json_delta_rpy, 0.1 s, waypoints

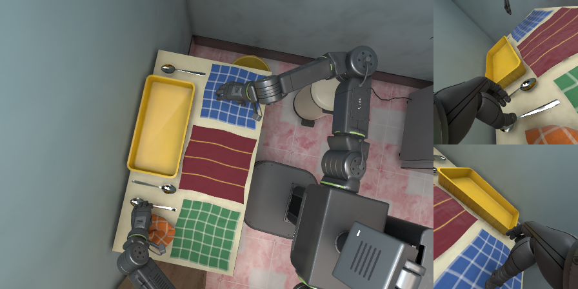R 451 -346 142, 0 0 -100, 100 0 0, 81, tips 13 -10 103, 18 89 104, 3 90 105, -11 90 102, -24 88 86. L 631 121 102, 6 2 -100, -29 96 0, 22, tips 13 -22 105, 18 -57 106, 3 -56 105, -10 -58 102, -23 -59 92. Base. Camera 442 -116 995, 2 -7 -100, -97 -26 0

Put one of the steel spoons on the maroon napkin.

{"right": {"position": {"x": 0.1, "y": -0.1, "z": -0.4}}, "left": {"position": {"x": 18.8, "y": 0.7, "z": -38.3}, "rotation": {"roll": 0.1, "pitch": -0.9, "yaw": -12.3}, "grip": 0.26, "thumb": {"thumb_x": 0.1, "thumb_y": -0.1, "thumb_z": 0.0}, "index": {"index_x": 0.0, "index_y": 0.3, "index_z": 0.1}, "middle": {"middle_x": 0.0, "middle_y": 0.5, "middle_z": 0.0}, "ring": {"ring_x": 0.0, "ring_y": -0.7, "ring_z": 0.0}, "little": {"little_x": 0.0, "little_y": -0.1, "little_z": 0.0}}}
